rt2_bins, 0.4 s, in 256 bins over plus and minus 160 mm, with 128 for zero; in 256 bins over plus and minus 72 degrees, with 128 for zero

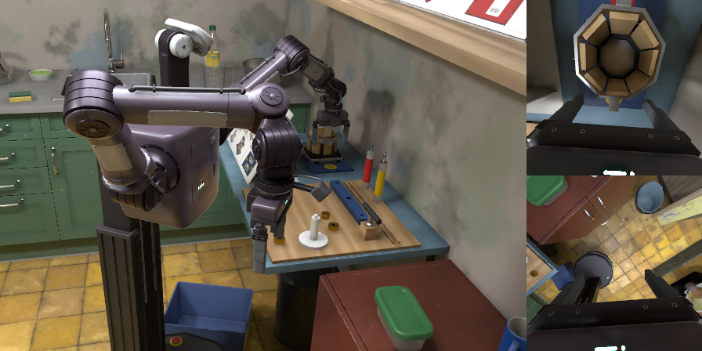R 405 -312 297, 0 0 -100, 0 -100 0, 110. L 339 697 105, 1 -1 -100, 85 53 0, 110. Base. Camera 606 -1049 842, -26 85 -46, 95 31 5

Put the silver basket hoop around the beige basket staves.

0 128 127 128 128 128 128 0 114 150 156 128 128 128 0 128 128 128
